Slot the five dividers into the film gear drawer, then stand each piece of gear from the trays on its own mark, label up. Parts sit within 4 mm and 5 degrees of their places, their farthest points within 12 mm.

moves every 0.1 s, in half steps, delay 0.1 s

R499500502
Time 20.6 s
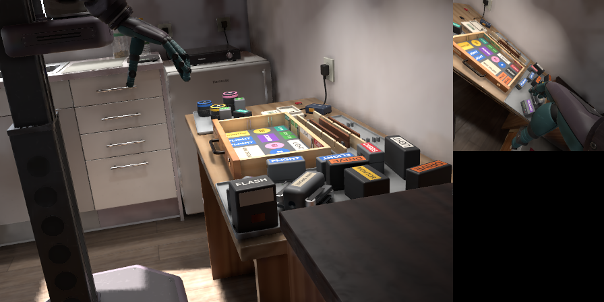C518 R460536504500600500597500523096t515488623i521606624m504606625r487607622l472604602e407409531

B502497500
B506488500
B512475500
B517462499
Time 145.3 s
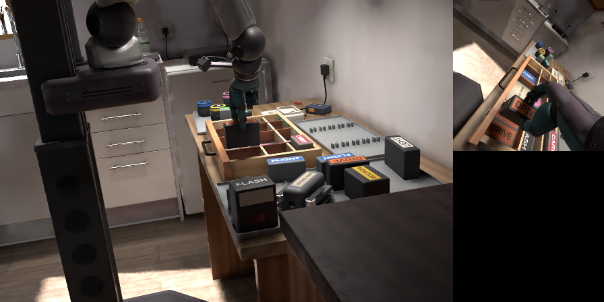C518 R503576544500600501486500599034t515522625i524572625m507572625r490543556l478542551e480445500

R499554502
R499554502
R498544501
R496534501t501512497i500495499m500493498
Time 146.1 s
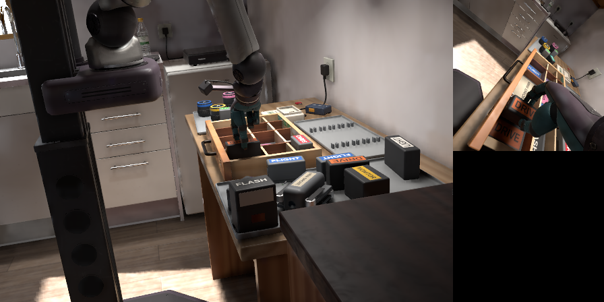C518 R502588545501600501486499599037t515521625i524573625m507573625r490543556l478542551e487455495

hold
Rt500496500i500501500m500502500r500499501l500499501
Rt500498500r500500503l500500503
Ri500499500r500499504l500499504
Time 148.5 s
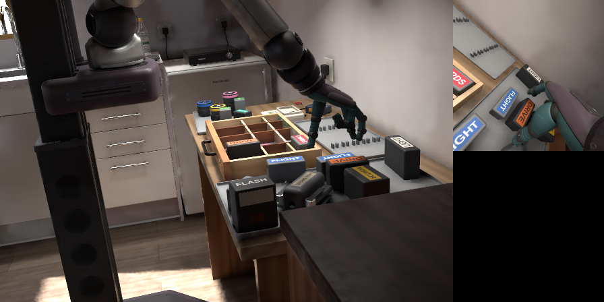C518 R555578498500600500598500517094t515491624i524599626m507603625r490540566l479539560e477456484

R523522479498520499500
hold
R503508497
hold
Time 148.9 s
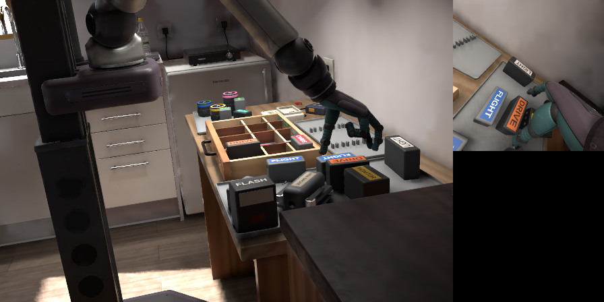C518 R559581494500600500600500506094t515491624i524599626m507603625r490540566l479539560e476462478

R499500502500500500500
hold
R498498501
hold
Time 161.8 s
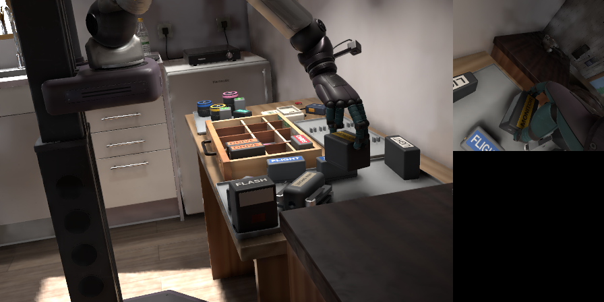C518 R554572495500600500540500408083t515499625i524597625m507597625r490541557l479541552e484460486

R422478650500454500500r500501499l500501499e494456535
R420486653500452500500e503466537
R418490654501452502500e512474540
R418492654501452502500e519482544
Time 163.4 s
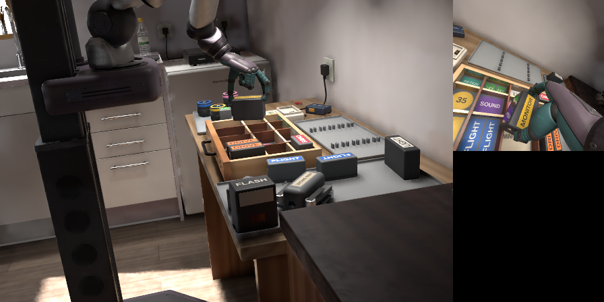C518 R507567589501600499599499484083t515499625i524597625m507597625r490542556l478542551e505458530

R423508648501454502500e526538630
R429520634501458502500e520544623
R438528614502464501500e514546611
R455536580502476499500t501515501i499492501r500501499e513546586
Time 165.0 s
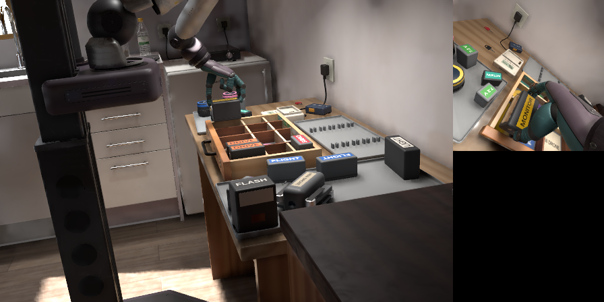C518 R492575617500600499599500514083t516499625i523597625m507597625r490543556l478542551e510469557

hold
hold
hold
R498514499
R496532499498500501500
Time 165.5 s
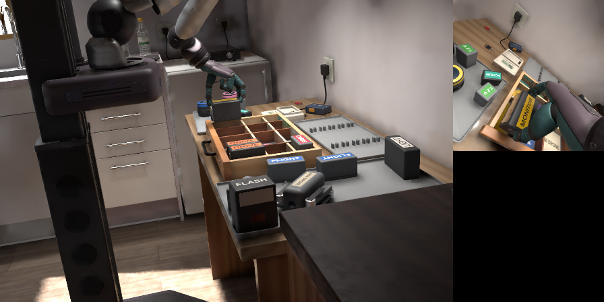C518 R492575616500600499599500514083t516499625i523597625m507597625r490543556l478542551e510469557

R496552499
R498564499
R499560496
R499552496t500511501i500494501m500494500e513546517
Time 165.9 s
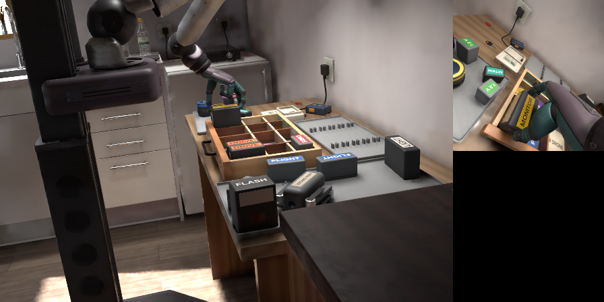C518 R492583617500600498599500514083t516499625i523597625m507597625r490543556l478542551e511476562

R499534496t500504500i500498500m500498500
R499520496t500499500i500501500m500501500
Rt500497500i500503500m500503500
Rt500497500i500503500m500504500
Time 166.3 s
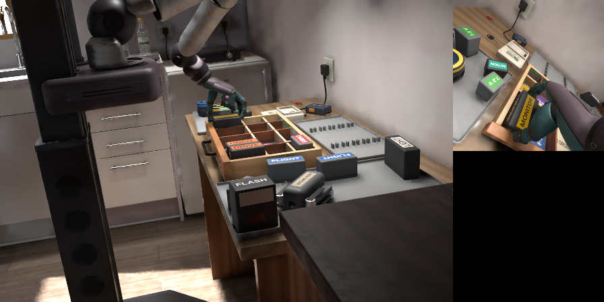C518 R492588616500600498599500514086t516497624i524598625m507598625r490543556l478542551e512480563

Ri500503500
Rt500498500r500499502l500499501
Rr500498506l501497503
Rt499499500r500499504l500499504
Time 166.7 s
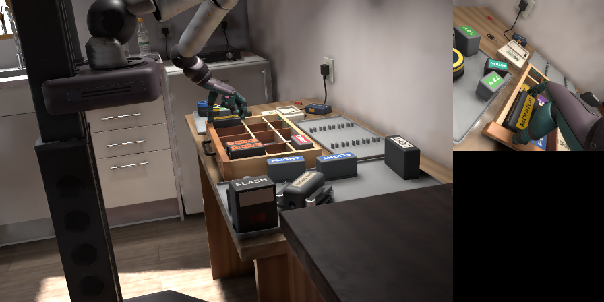C518 R492589616500600498599500514093t516493624i524602625m507601625r490542557l478541551e512480563

R498496499t499499500r500497504l500499503
R497484503r500499505l500501504
R494468514500502500500t500506500i500493500m500494500r500499506l501499505
R486454546500508500500t500512500i500487500m500488500
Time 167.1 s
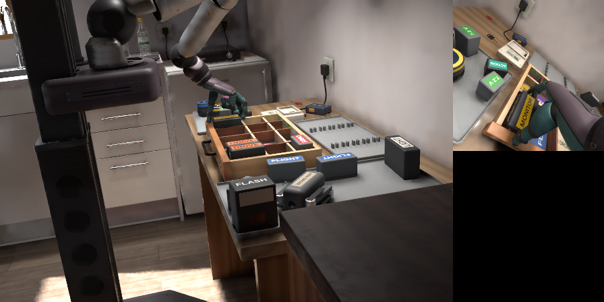C518 R492588617500600498599500514094t515492624i524601625m507601625r490540563l478540556e512479563

R478448582502514499500m500488500
R468452618502518499500t500508500i500504500m500495500e469506586
R460460641502522499500t500504500i500508500m500496500e461522608
R454470653500524500500t500504500i500495500r500500499e454536620
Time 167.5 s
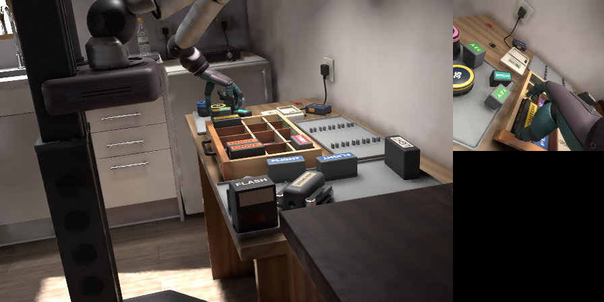C518 R490581626500600498600500508071t515504624i524591626m507590625r490540566l479539559e509477569

R451476658500526500500t500501500i500495500r500501500
R452482660500526500500t500502500i500501500
R452486662502528499500t500509500i500501501m500495500r500501498l500500499
R452490662502528499500t500501500i500499500m500499500r499500500l500500501
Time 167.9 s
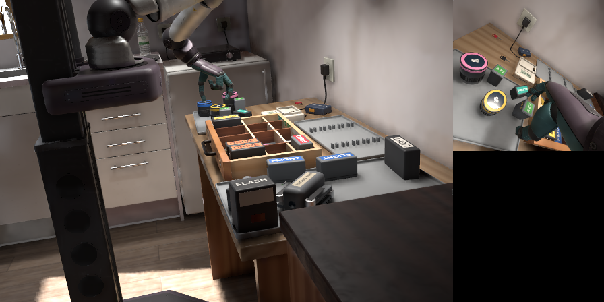C518 R483577654500600498600500493068t515507625i524594626m507587625r490541566l479539559e498484593

R452496662502526499500t500506500i500493500m500497500r500500499l500500499
R453508658502526499500t500495500i500495499m500503500r500499501l500500501
R458518646502524499500
R466530618502520499500r500500501
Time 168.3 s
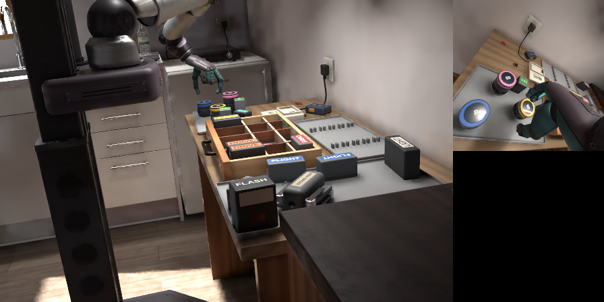C518 R476577676500600498598500481060t515512625i524588626m507585625r490540565l479539559e486491607

R476538587504514499500
R486538552
R493534527504504499500
R497522511502502499500
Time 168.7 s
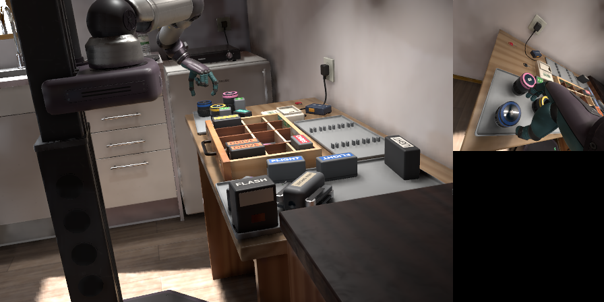C518 R471583693500600499596500472065t515507625i524587625m507587625r490540566l479539560e469502619

hold
hold
hold
hold
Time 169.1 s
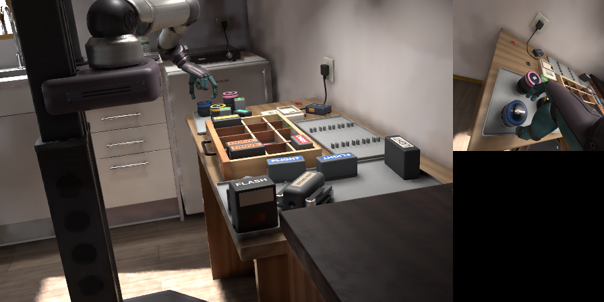C518 R471585694500600499596500471065t515507625i524587625m507587625r490540566l479539560e468504620

R500510506500498500500
R500522513500496500500
R498536515
R499538511t500504500i500495500m500495500
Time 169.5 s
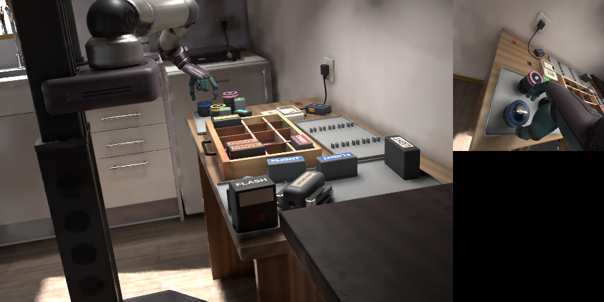C518 R471587695499600499596500472065t515507625i524587625m507587625r490540566l479539560e467505620

R497532505502498499500
R500520500i500495500m500495500
R499510498t500504500i500495500m500495500
Ri500495500m500495500
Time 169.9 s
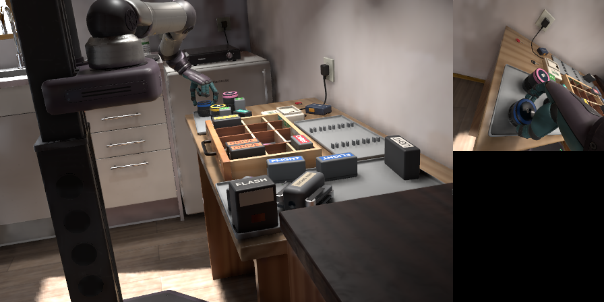C518 R471592697500600499596500473055t515511625i524581625m507582625r490540566l479539560e465509621

Rt500499500i500495500m500495500
Rt500503500i500499500m500499500l500500499
Rt500510499i500497500m500497499r500500497l500500498
Rt501518498i499495500m500495499l501500497
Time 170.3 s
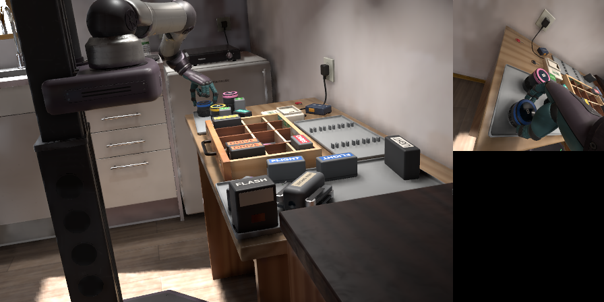C518 R472592697500600500596500473053t515511625i524579625m507580625r490540566l478539559e465509621

R497496497i499494499r500500497
R499482496t501518498i499491499m499492499r500500497l501501497
R500464494500498500500t501517498m499491498r500500497
R507436481500490500500r500500497l501500498
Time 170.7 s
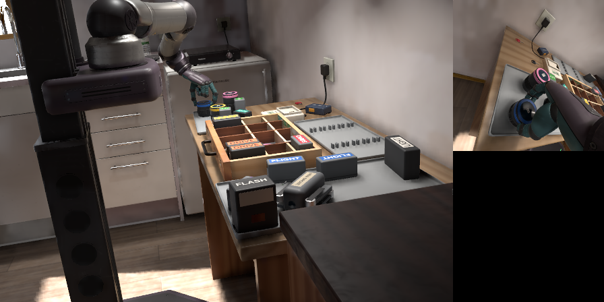C518 R471592696500600499596500473051t515513624i523580625m506580625r490540562l479540556e465509621

R514414463500480500500m500491498r500500497l500500498e571430464
R527406429500466500500
R538412401500452500500r500501497l500500498
R546428374500440500500
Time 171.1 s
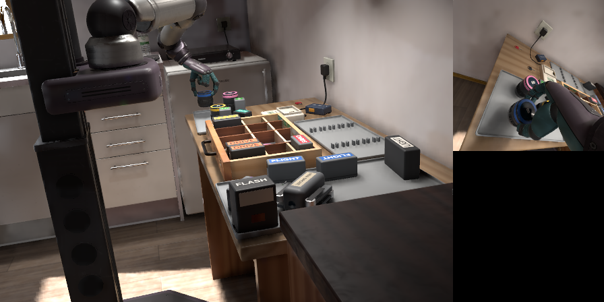C518 R475578689500600500599500488051t515513624i523579625m506579625r490540559l479540553e479495613

R553446355500430500500l500501498
R555466342498424501500e623406338
R556478335498420501500r499501499e610418323
R555488334498420501500e594428311
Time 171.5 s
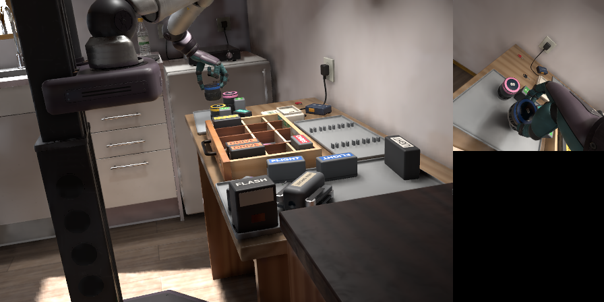C518 R483572670500600500598500520051t515513624i523579625m506579625r490541557l478541552e495483597

R555492334498420501500e574432301
R555494334498420501500r500501499l500501499e555436290
R552494332498420501500e533442282
R554494332498420501500
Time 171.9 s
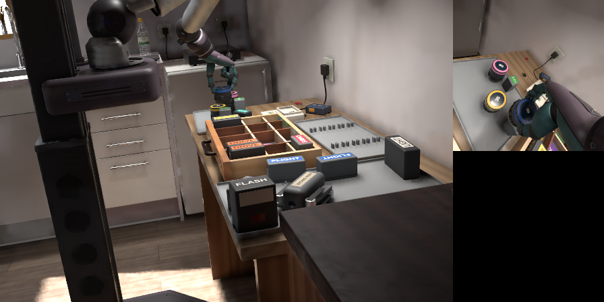C518 R492571645500600499581500559051t515513624i523579625m506579625r490542556l478541551e508472567

R555494334501420502500
R556494335501420502500
R556494335501418502500
R556494337501418502500
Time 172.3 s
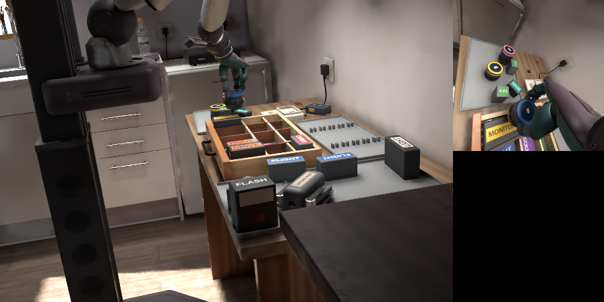C518 R502570617500600499544501590051t515513624i523579625m506579625r490542556l478542551e504458528

R559494339500420500500
R561492338502420501500
R562494338501420502500
R561500334501420502500e477480492
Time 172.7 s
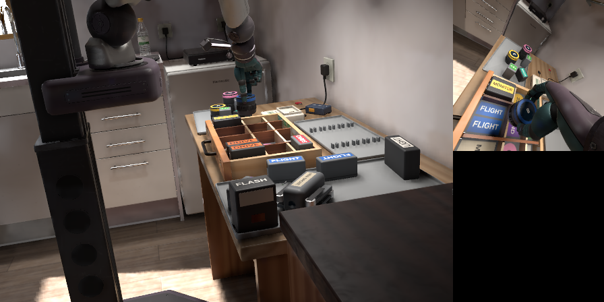C518 R511570593501600500503500600051t515513624i523579625m506579625r490542556l478542551e492445522

R559510334498422501500
R553524349498428501500
R547538369498438501500
R533548407498456501500
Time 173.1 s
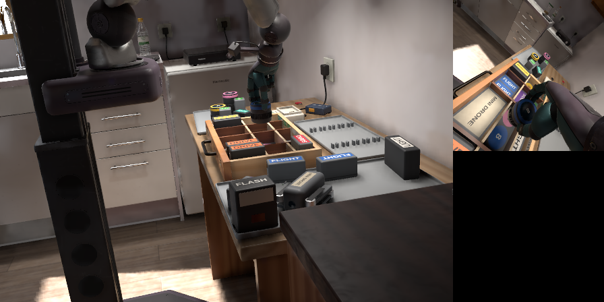C518 R519572572501600500468500595051t515513624i523579625m506579625r490542556l478542551e492445520

R523548443498472501500
R511536474498486501500
hold
hold
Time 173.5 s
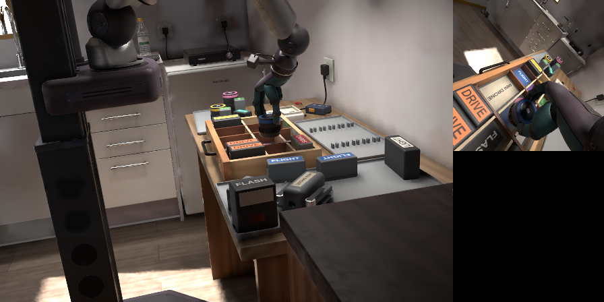C518 R522579563500600500453500588051t515513624i523579625m506579625r490542556l478542551e498453516

Rt500517498r500501500
R498500501
hold
hold
hold
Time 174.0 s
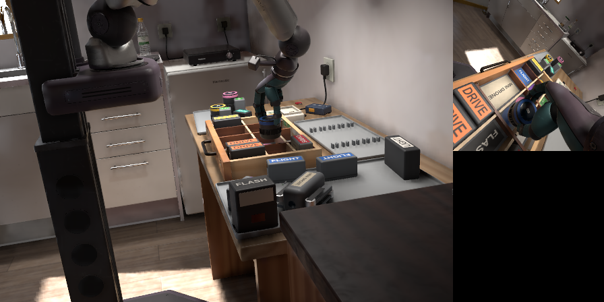C518 R522579563500600499453501588051t515513624i523579625m506579625r490543556l478542551e498453517

hold
hold
R498498501
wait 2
R498488501500496500500
R498480499500490500500
R498478499500476500500
R498482499500462500500
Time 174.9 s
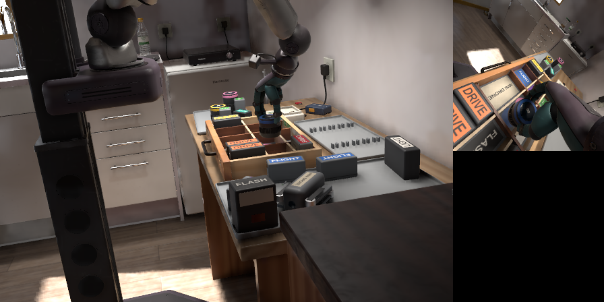C518 R522578563500600500451501587051t515513624i523579625m506579625r490543556l478542551e498453517

R499492498500452500500
R499500496500450500500
R497510497500458500500
R497516497500470500500
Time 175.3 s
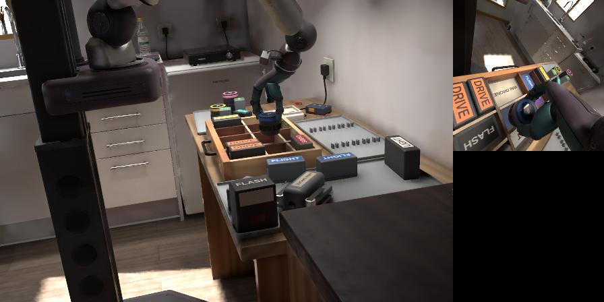C518 R522577563501600500430501571051t515513624i523579625m506579625r490543556l478542551e500454520

R498514499
hold
hold
hold
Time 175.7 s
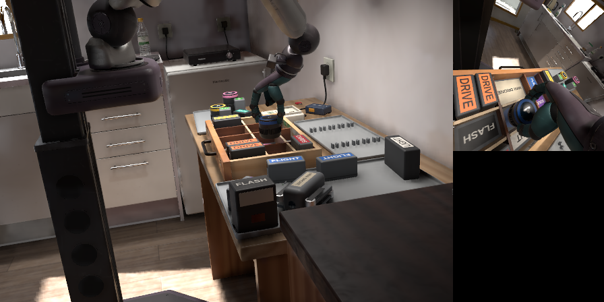C518 R522579563500600500425500566051t515513624i523579625m506579625r490543556l478542551e501456521

hold
R498512501e509508510
R496528501
R496546501
R498556501
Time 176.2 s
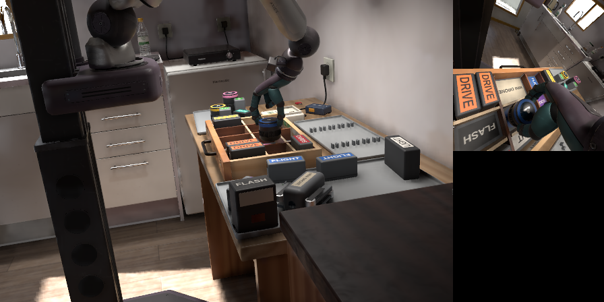C518 R522581563500600500425500566051t515513624i523579625m506579625r490543556l478542551e502457522

R498552501
R499544498t500513499i499493499m501494499
R498528499t500504500i500498500m500498500
R498516499t500499500i500501500m500501500
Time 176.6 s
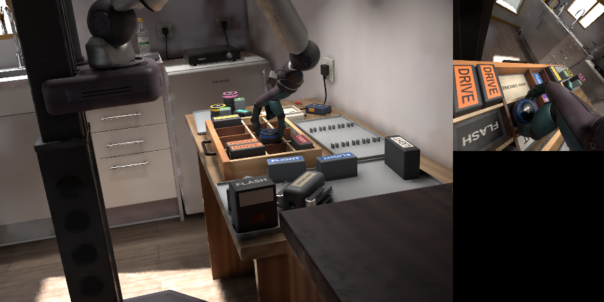C518 R522590563500600500425500566052t515512625i523579625m507579625r490543556l478542551e507463522

Rt500497500i500504500m499503500
Rt500495500i500505500m500505500
Ri500505500m500505500r500498503l500498504
Rt500498500r500499503l500499503
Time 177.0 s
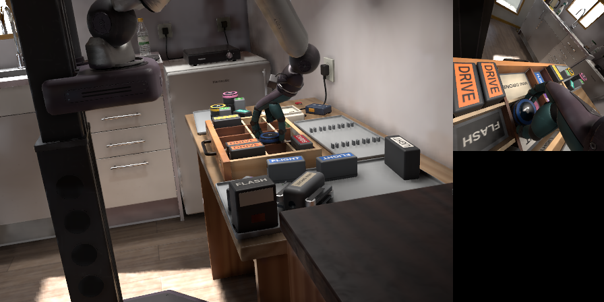C518 R522591563500600500425500566061t515507625i524584625m506584626r490543557l478541551e507464522

Rr500498506l501498506
Rt500501500
Rl500500503
R498484499r500500502l500500502
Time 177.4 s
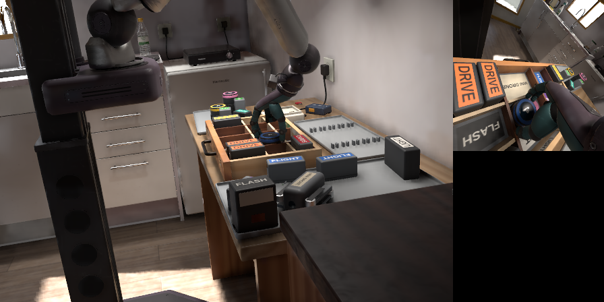C518 R522591563500600500425500566063t515508625i524586625m506586626r490541562l478539557e507464522

R498468494498502501500t500494500i500507500m500507500r500500502l500500502
R493450469500518500500t500487500i500513500m500513500r500500502
R487440435500538500500i500512500r500500502
R480444397500560500500l501500501
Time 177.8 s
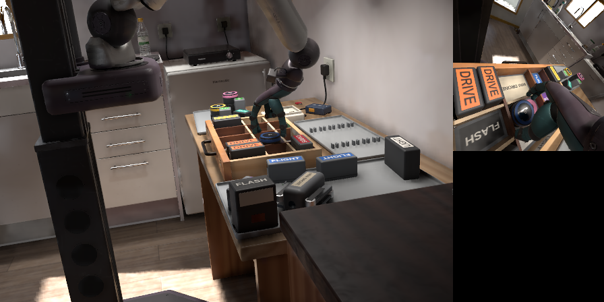C518 R522585559500600499429501571085t514497625i524597626m506597626r490541565l478539559e503459519

R477452371500576500500r500499501
R474462357500586500500
R473468352500590500500e404454409
R472474350500592500500
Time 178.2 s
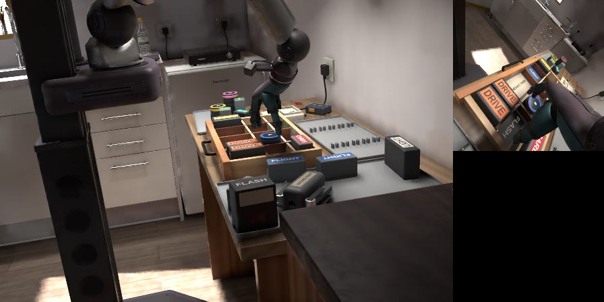C518 R519579542500600499459501591089t514495625i524599626m506599626r490540566l479539560e493452508

R472476350500592500500
R472480348500592500500
R472480350500590500500
R472480350500590500500
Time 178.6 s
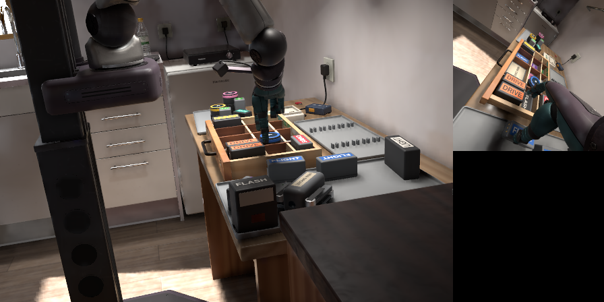C518 R514575516500600500513500599089t514495625i524599626m506599626r490540566l479539560e474445493

R472480350499590498500
R472480350499592498500e418482468
R470482348499592498500
R472484350500592500500
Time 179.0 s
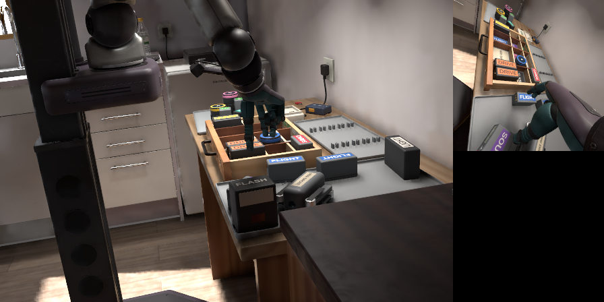C518 R511572493500600500558500582089t514495625i524599626m506599626r490540566l479539560e461443487

R472488350498590501500
R474494355500588500500
R474498364498582501500
R477508388499568498500
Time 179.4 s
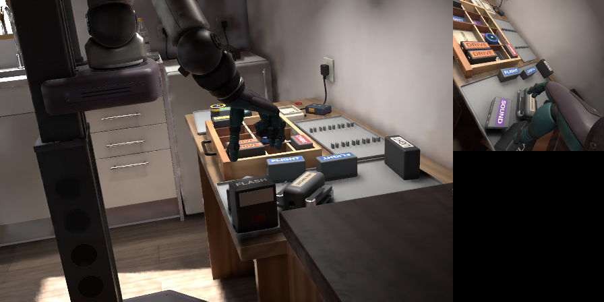C518 R507571470500600500588500547089t514495625i524599626m506599626r490540566l479539560e452442483

R483514413498554499500
R487520443499536498500
R492520467498522501500
R495516485
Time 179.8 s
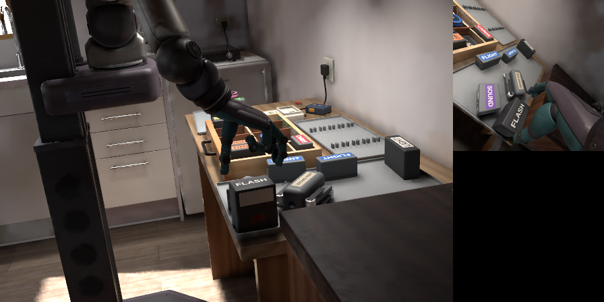C518 R505573459500600500597500525089t514495625i524599626m506599626r490540566l479539560e449444480

hold
hold
hold
hold
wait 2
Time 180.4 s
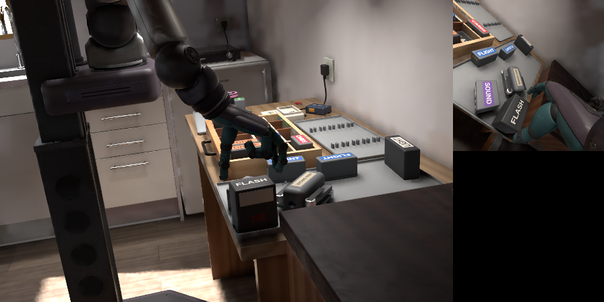C518 R504575458500600499598500522089t514495625i524599626m506599626r490540566l479539560e449446478

R501498502
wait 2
R499514511
R499528517
R499542517
R500544513t501504500i500495500m500495500
